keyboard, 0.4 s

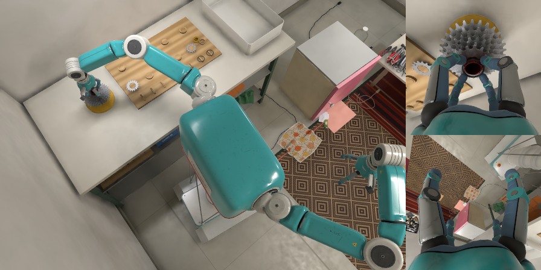R 552 1050 268, 0 100 0, -49 0 87, 126, tips 0 -73 123, 72 0 123, 0 72 123, -72 0 123. L -557 1226 733, -1 100 9, -68 6 -73, 38, tips 0 26 123, 26 0 123, 0 -26 123, -26 0 123. Base. Camera 1332, -1 93 37, 100 1 0

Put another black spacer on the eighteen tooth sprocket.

L> f2 s1 k5 x15 thumb 0 -1 -1 middle 0 -1 1 ring 0 1 0
